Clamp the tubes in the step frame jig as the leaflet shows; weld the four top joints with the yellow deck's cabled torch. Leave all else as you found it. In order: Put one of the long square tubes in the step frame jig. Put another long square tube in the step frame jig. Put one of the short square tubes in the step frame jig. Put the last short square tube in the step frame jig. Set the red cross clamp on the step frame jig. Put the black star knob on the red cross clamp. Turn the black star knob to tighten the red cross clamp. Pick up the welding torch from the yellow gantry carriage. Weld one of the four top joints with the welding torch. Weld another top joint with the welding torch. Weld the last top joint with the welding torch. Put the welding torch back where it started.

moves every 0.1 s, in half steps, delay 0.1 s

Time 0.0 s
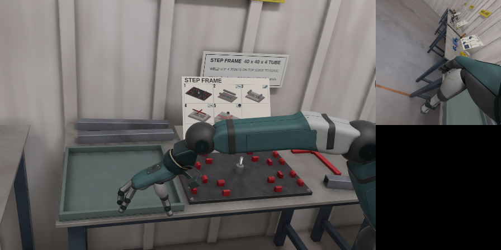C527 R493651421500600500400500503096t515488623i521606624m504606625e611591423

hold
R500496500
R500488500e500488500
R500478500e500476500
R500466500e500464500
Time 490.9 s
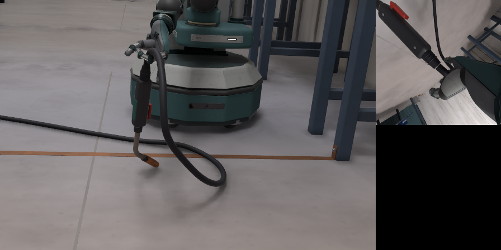C520 R474562553428522434567547443046t514527624i525638604m505536599e507480671

B496500500
B497500500
B497500500
hold
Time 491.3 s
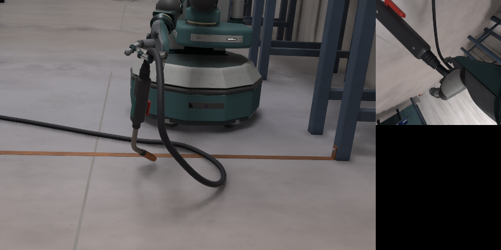C520 R474562555428522434567547443046t514527624i525638604m505536599e506480672

B498500500
B498500500
hold
B499500500
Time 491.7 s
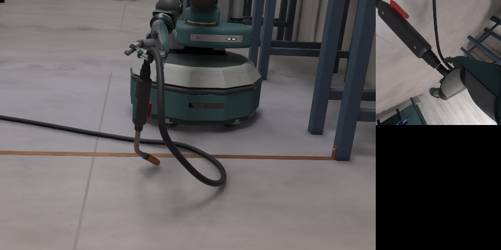C520 R473562555428522434567547443046t514527624i525638604m505536599e506480673

hold
hold
B497500500
B490500500
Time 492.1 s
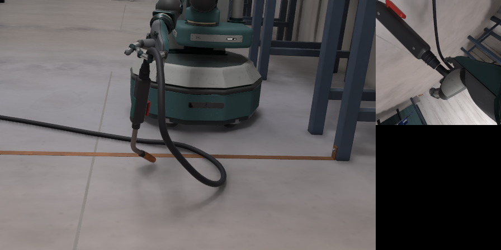C520 R473562556428522434567547443046t514527624i525638604m505536599e506480674

B486500500
B490500500
hold
hold
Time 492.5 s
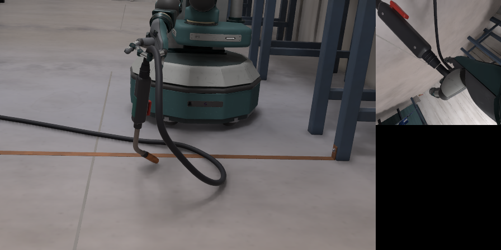C520 R473562560428522434567547443046t514526624i525638604m505536599e505480677

hold
R500498500500500500500
hold
hold
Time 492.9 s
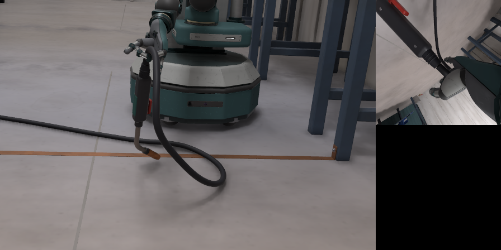C520 R472563560428521434566548443046t514527624i525638604m505536599e505480677

hold
hold
R522496498501500494500
R537496499503500490500
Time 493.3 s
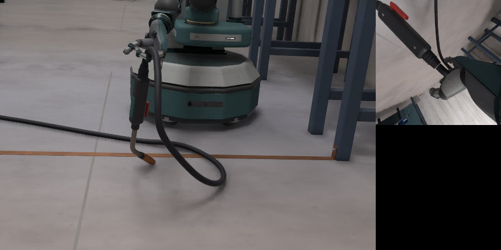C520 R474563559428523434567547443046t514527624i525638604m505536599e506480677

R547494499503498488500
R552492498501498489500
R553494497501498489500
R552494498503498488500
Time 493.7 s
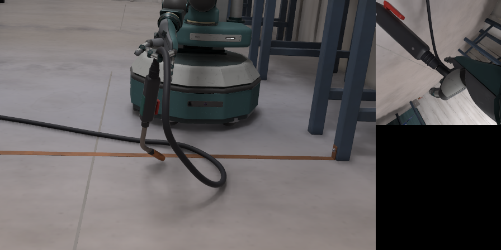C520 R482563559431527433571544444046t514527624i525638604m505536599e509479678

R554494498504498489500
R553492500503498488500
R552494498504498489500
R546494497503498490500
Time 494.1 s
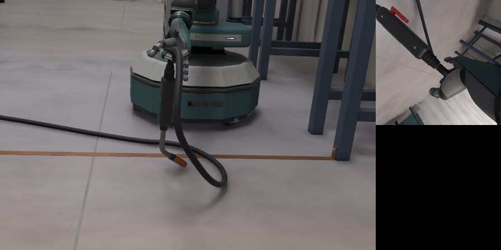C520 R492563559434534433575540447046t514527624i525638604m505536599e512478678

R532494498502500493500
R518494501
R510494500500500497500
hold
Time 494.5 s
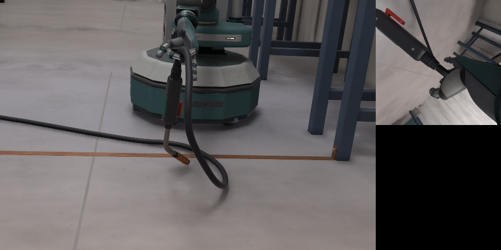C520 R495563559435536433575539447046t514527624i525638604m505536599e513478678

hold
hold
hold
hold
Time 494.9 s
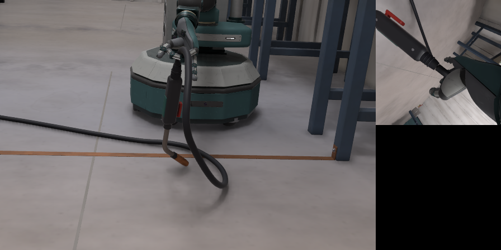C520 R495563559435536433575539447046t514526624i525638604m505536599e513478678

hold
hold
hold
hold
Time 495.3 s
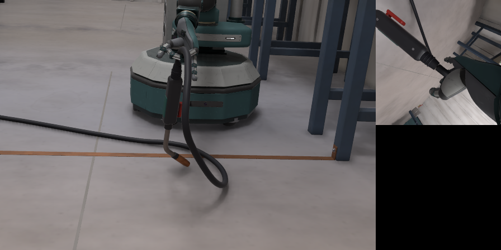C520 R495563559435536433575539447046t514527624i525638604m505536599e513478678

hold
hold
hold
hold
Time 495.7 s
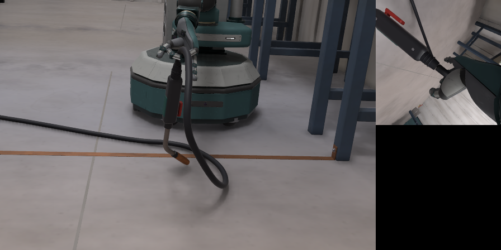C520 R495563559435536433575539447046t514527624i525638604m505536599e513478678

R507496502
R505500504
R505504504
R504508502
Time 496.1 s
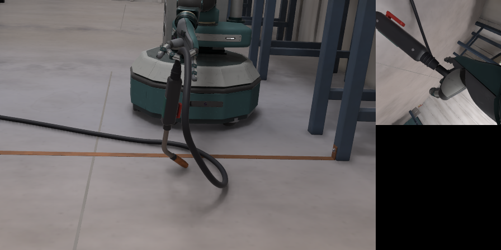C520 R494564559435536433575539447046t514526624i525638604m505536599e513478678

R504506502500500500500
R504506505
R505506504
R506508505
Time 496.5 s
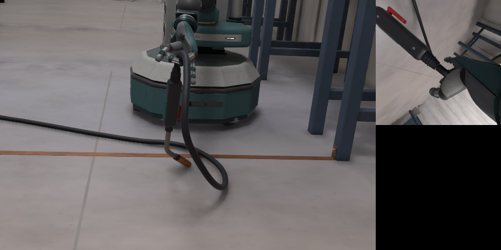C520 R494566559434535433575540447046t514527624i525638604m505536599e513479677

R508510507
R509512508
R509516508
R507516509
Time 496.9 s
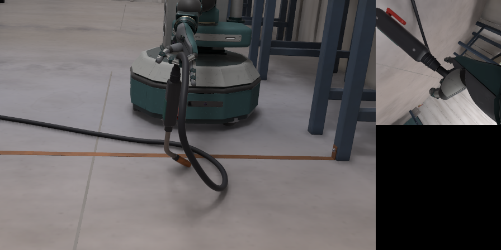C520 R494567560435535433575539447045t514527624i525638604m505536598e513479677

R507514512500498500500
R508512514498498501500
R509512515
R508512517500498503500
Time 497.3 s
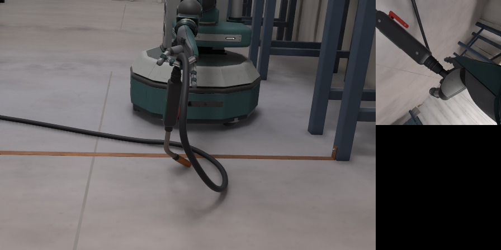C520 R495569562435534432575539447045t514527624i525638604m505536598e513479677

R508510517500498503500
R508506517497498502500
R508502517497498502500
R507500515
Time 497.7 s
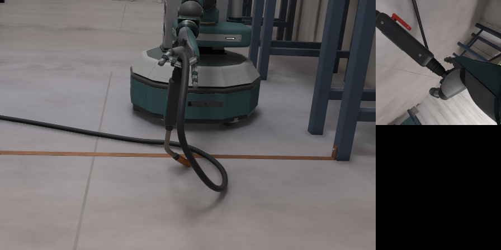C520 R496569564435532431575539447045t514527624i525638604m505536598e513478678

R507500515498498504500
R507500515
R507500515497498502500
R507500515
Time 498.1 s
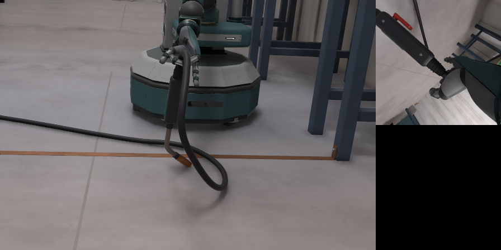C520 R497568566435529430575539447045t514527624i525638604m505536598e514476680

R507500515498498501500
R508502517498498504500
R508502517
R507502515498498501500
